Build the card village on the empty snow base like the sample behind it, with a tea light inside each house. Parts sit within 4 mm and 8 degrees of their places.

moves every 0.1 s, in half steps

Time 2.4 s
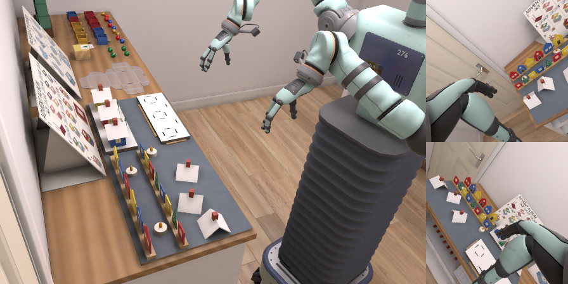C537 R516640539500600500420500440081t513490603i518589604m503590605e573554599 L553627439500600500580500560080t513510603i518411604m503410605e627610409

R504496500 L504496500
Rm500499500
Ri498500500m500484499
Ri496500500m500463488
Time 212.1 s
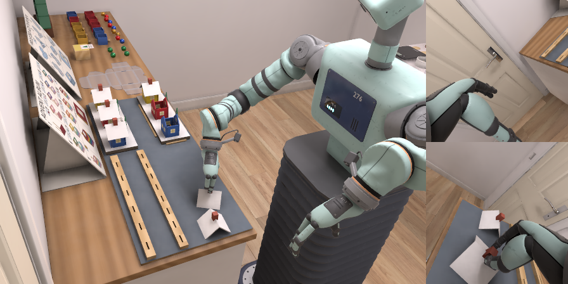C537 R515696450500600500492500400005t513526605i513550606m505537562e539674539 L562641361500600500591500542080t513510603i518411604m503410605e654594346

Rt500502499i500496498
Rt501506498i501492497m500500499
R500498502t501511496i502489495m500500497
Rt501512496
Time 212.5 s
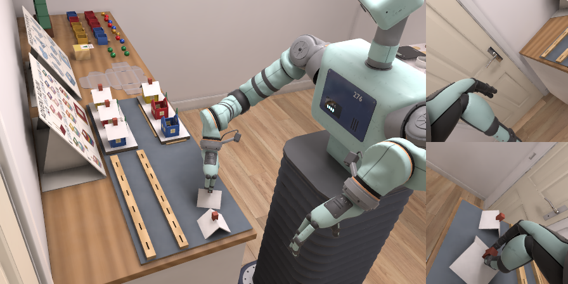C537 R515696450500600500492500400004t513526604i513548606m505537562e538674539 L562641361500600500591500542080t513510603i518411604m503410605e654594346

R502490502t501512496i502489496m500500497
R502478502t501512497m500500497
R500460504t501511497
R498444510m500500497
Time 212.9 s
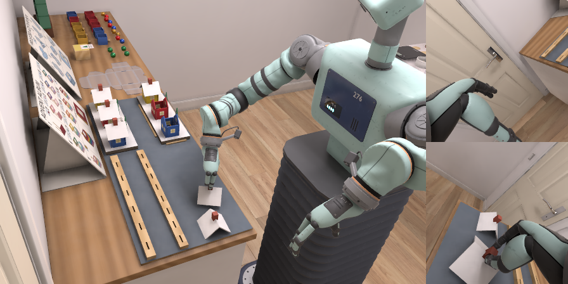C537 R515692450500600500492500400003t513527604i514548606m505537558e536672539 L562641361500600500591500542080t513510603i518411604m503410605e654594346

R491432522498496500500
R482424541498492500500e469458527
R473426559500490500500m500500498e474454541
R467438573500488500500e482454551
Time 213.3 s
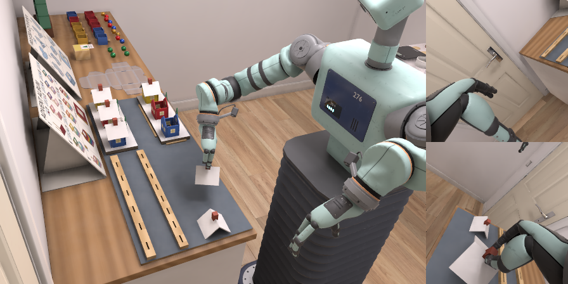C537 R511677458500600499496499400003t513527604i514548606m505537555e530663545 L562641360500600500591500542080t513510603i518411604m503410605e654594346

R462450582500486500500e491458560
R460460588500486500500m500501498e501462560
R458466592500488498500e508464558
R458472592500488498500e512468555
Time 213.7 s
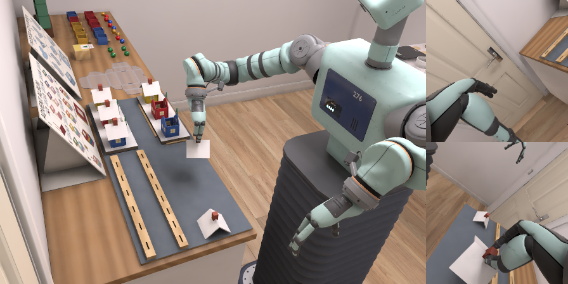C537 R503668477500600499506499400004t513527604i514548606m505538553e530654558 L562641361500600500591500542080t513510603i518411604m503410605e654594346

R456480592500488500500e512472549
R456484594500486500500e512472543
R456488594500486500500e512472539
R456490594500488500500e511472532
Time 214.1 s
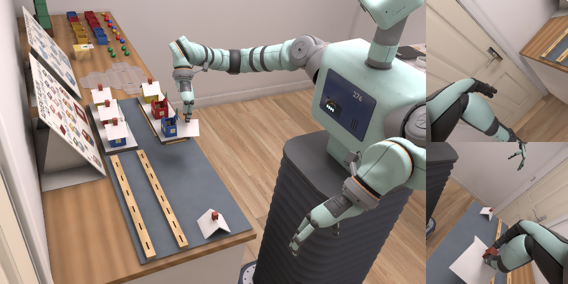C537 R494664494500600498515498401004t513527604i514548606m505538553e533648568 L562641361500600500591500542080t513510603i518411604m503410605e654594346

R456492594502488500500e507474524
R456494594502488500500e503476518
R456500596502486500500
R458504596502486500500
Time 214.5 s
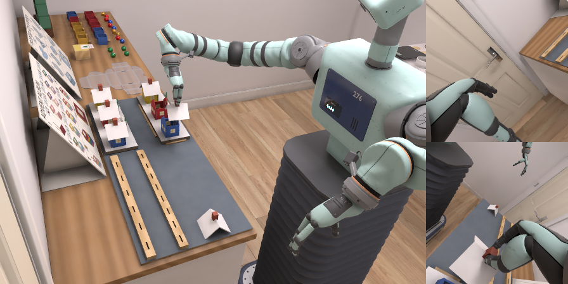C537 R483663517501600497526497403004t513527604i514548606m505538553e534643573 L562641361500600500591500542080t513510603i518411604m503410605e654594346

R458504594500488500500
R458508594502488500500
R458514594502488500500
R458518592502488500500
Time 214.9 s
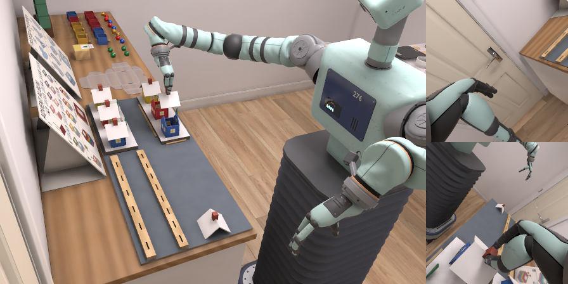C537 R474665538501600497535496406004t513527604i514548606m505538553e532636573 L562641361500600500591500542080t513510603i518411604m503410605e654594346

R460524584502488502500
R465532575502490502500
R476538557504494500500
R486542535
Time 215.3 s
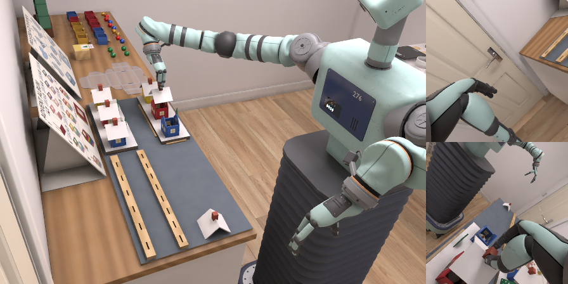C537 R466672554501600496541496409004t513527604i514548606m505538553e524632564 L562641361500600500591500542080t513510603i518411604m503410605e654594346

R495540518504498500500
R502530506
R504516502
R504506500
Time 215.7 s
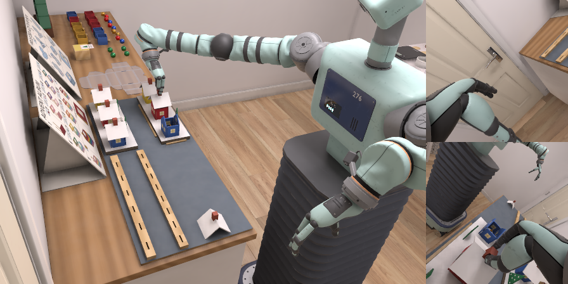C537 R465679557501600497542497409004t513527604i514548606m505538553e521632560 L562641361500600500591500542080t513510603i518411604m503410605e654594346

hold
hold
hold
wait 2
R504496498
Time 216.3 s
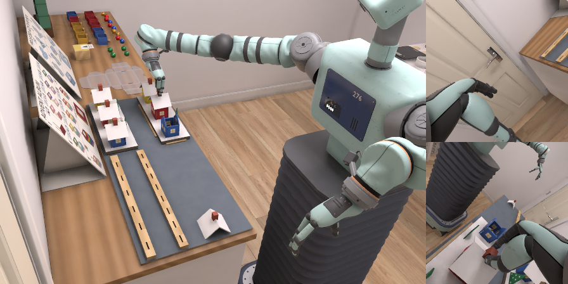C537 R465680556501600498542498409004t513527604i514548606m505538553e521632559 L562641361500600500591500542080t513510603i518411604m503410605e654594346

Rt502511497
R504496498
hold
hold
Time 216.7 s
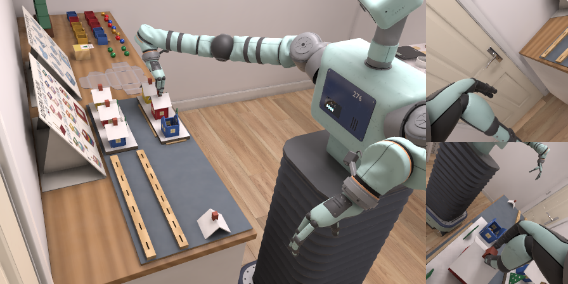C537 R465679556501600498542498409004t513527604i514548606m505538553e522633560 L562641361500600500591500542080t513510603i518411604m503410605e654594346

R504502498498502502500
R504506498498504504500
R504508500
R504508500
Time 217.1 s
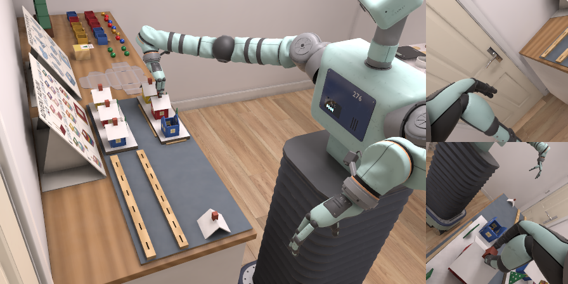C537 R465681556500600497540498409004t513527604i514548606m505538553e523635562 L562641361500600500591500542080t513510603i518411604m503410605e654594346

R502506498
R502502498
hold
R504498500
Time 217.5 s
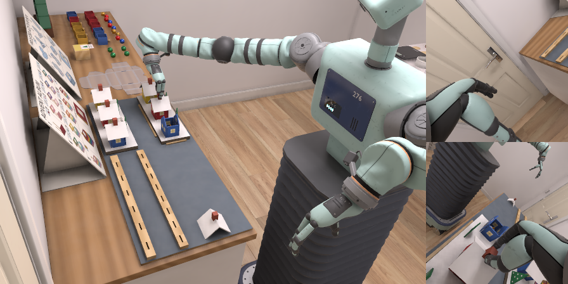C537 R465683556500600497540497409004t513527604i514548606m505538553e523635561 L562641361500600500591500542080t513510603i518411604m503410605e654594346

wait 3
Rt501509497i501492497
Rt500503499i500497499
Rt500499500i500501500
Rt500499500i500501500
Rt500498500i500502500
R502494500t500498500i500502500
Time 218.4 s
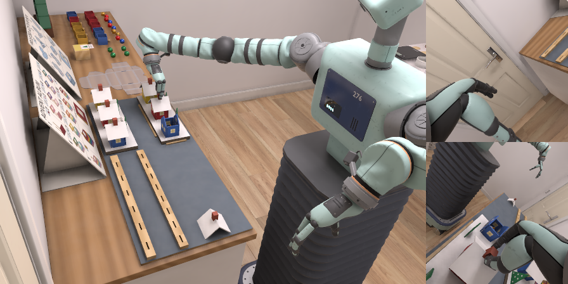C537 R465683556500600497540497409007t513525604i513550606m505538553e523635561 L562641361500600500591500542080t513510603i518411604m503410605e654594346

R502482500t501494500i500507500m500500501
R504468498t500494500i499508500m500501503
R506462490t500497500m500499504
R511462480m500499506
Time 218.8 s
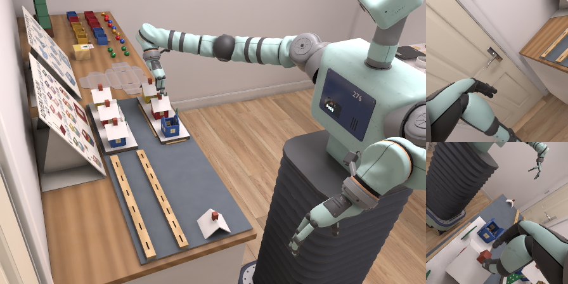C537 R465678555500600497540498409016t513520604i513558606m505538555e524634563 L562641361500600500591500542080t513510603i518411604m503410605e654594346

R520468459500502502500m500499504
R531474435500504500500e533530531
R540478418500508500500m500500502
R542484406498510500500
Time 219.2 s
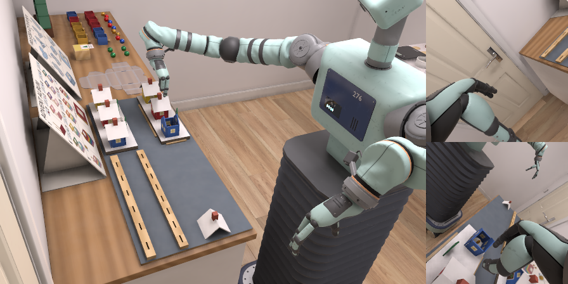C537 R471672542499600499537499407016t513520604i512559606m505537559e530639570 L562641361500600500591500542080t513510603i518411604m503410605e654594346

R544488400498514500500m500500502
R544490398498516498500m500500502
R544492396498516498500
R542494398498516500500e505534484
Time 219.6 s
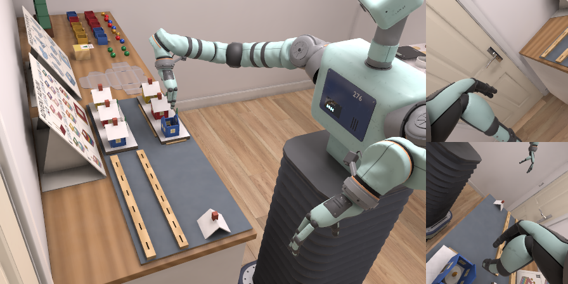C537 R480670520499600499527499404016t513520604i512559606m505537562e534645572 L562641361500600500591500542080t513510603i518411604m503410605e654594346

R542496398498516500500m500500501e499534476
R544496398498514500500e493530472
R544498398498510500500e489526466
R542500398498508500500e484524457
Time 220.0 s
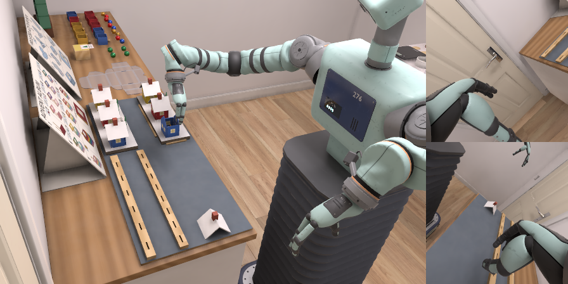C537 R488670500499600500518500402016t513520604i512559606m505537562e533651566 L562641361500600500591500542080t513510603i518411604m503410605e654594346

R542500398e480522449
R542502398498500500500e478522441
R542502398498496500500e477520433
R542504398500492500500e477518427
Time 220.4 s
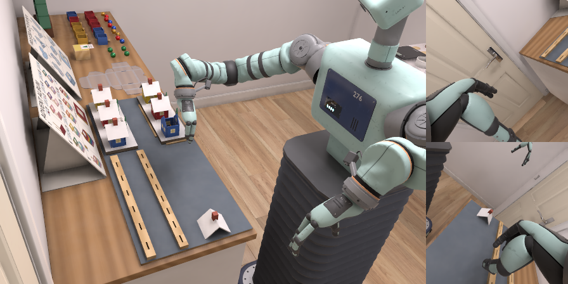C537 R498671475499600500517500401016t513520604i512559606m505537562e528655554 L562641361500600500591500542080t513510603i518411604m503410605e654594346

R542506400500488500500e479516421
R542506400498486500500e484514417
R542510400498486500500e490514415
R544514402498486500500e494514412
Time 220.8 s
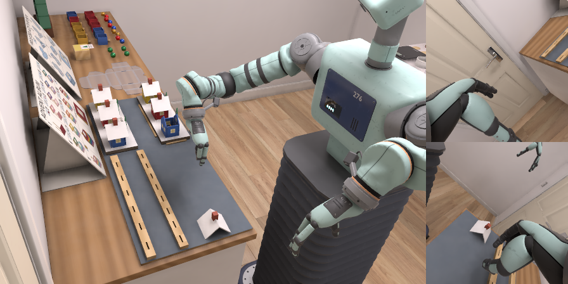C537 R506673455500600500525500403016t513520604i512559606m505537562e524658536 L562641361500600500591500542080t513510603i518411604m503410605e654594346

R542518404500488500500e502514412
R540522406500488502500
R538528414498490502500
R533536425498494500500
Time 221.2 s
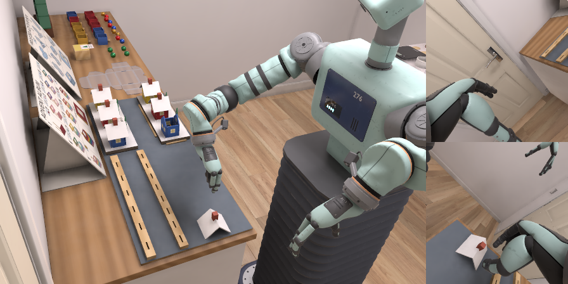C537 R515678434500600501535501406016t513520604i512559606m505537562e525661517 L562641360500600500591500542080t513510603i518411604m503410605e654594346

R524542447498496500500
R513542469
R505536488
R502526500
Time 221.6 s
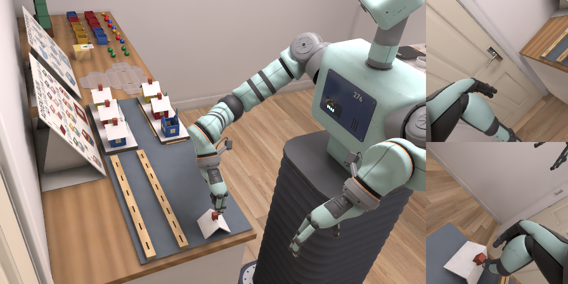C537 R519689423500600500537500407016t513520604i512559606m505537562e529664510 L562641360500600500591500542080t513510603i518411604m503410605e654594346

R502512504
hold
hold
hold
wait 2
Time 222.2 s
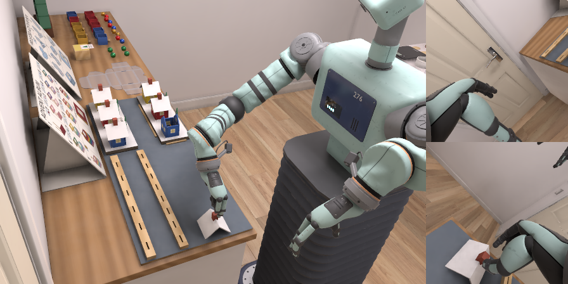C537 R519690423500600500537500407016t513520604i512559606m505537562e530665511 L562641360500600500591500542080t513510603i518411604m503410605e654594346

R498498504
R498498506
R500496504
hold
hold
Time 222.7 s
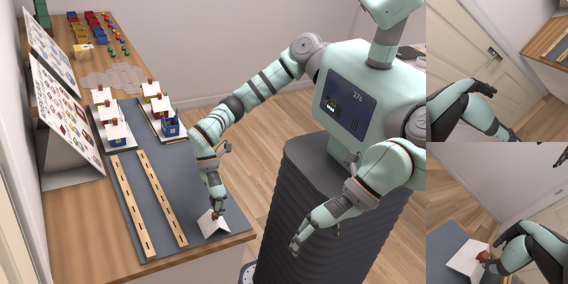C537 R519690423500600500537500407016t513520604i512559606m505537562e530665511 L562641360500600500591500542080t513510603i518411604m503410605e654594346

R502506502
R500514504e510512496
R500518504
R502520502
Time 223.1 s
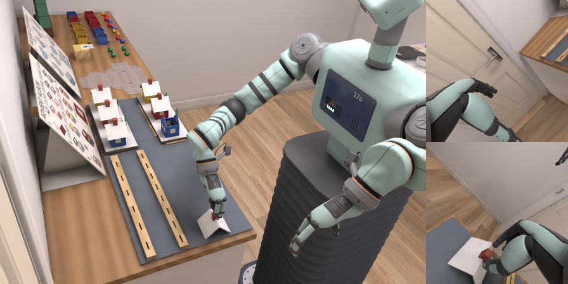C537 R519693423500600500537500407016t513520604i512559606m505537562e532667511 L562641360500600500591500542080t513510603i518411604m503410605e654594346

R502516502
R502508502
R500502504
R500500504
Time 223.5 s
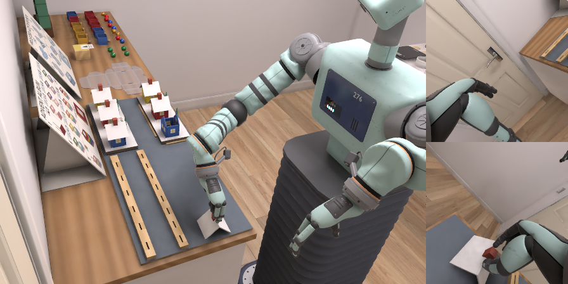C537 R519696423500600500537500407016t513520604i512559606m505537562e533668511 L562641360500600500591500542080t513510603i518411604m503410605e654594346

hold
hold
Rt500502500i500495499
R502496502t500505500i501493499
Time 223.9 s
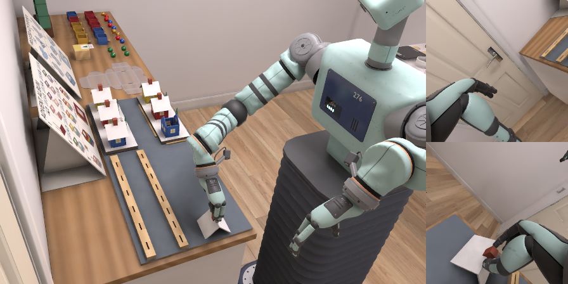C537 R519697423500600500537500407013t513521604i512557605m505537562e533668511 L562641360500600500591500542080t513510603i518411604m503410605e654594346

hold
Rt500504500i500496500
Rt500504500i500497500
Rt500504500i500497500
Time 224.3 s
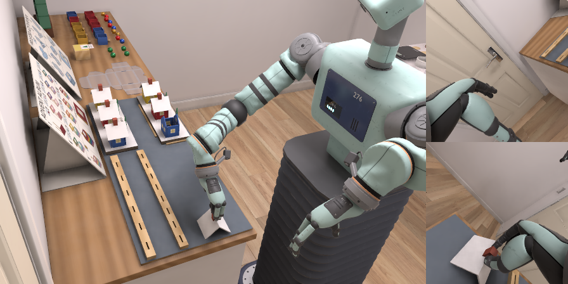C537 R519696423500600500537500407006t513526604i513552605m505537562e533668511 L562641360500600500591500542080t513510603i518411604m503410605e654594346

Rt500504500i501496500
Rt500501500i500499500
Rt500504499i500496499m500500499
Rt501508497i501492497m500500497
R500496502t501510496i502490496
R500484502m500500497
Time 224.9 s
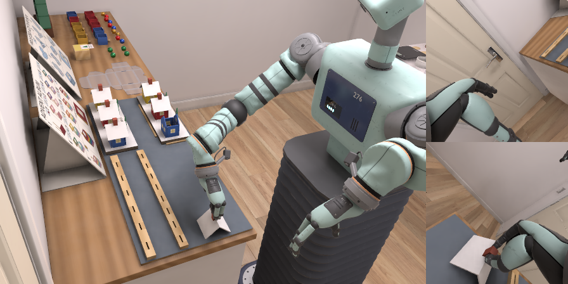C537 R519696423500600500537500407003t513528604i514550605m505537560e533668511 L562641360500600500591500542080t513510603i518411604m503410605e654594346

R502468504500502500500t500511497i501490497m500500497
R500450510500504500500
R495434516500508500500t501510497m500500497
R489426534500518500500
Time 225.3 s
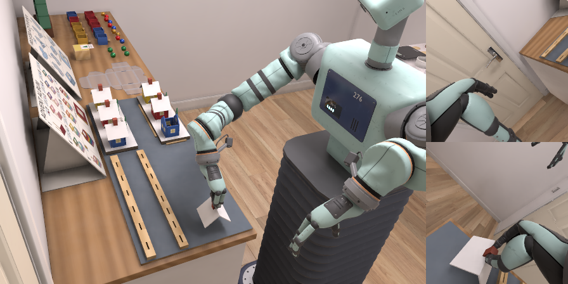C537 R518685425500600500532500405003t513528604i513550605m506537556e529664512 L562641360500600500591500542080t513510603i518411604m503410605e654594346

R482422551500528500500e476478545
R475432569500532500500t501510497m500500498
R471446579500534500500
R468458583498536500500
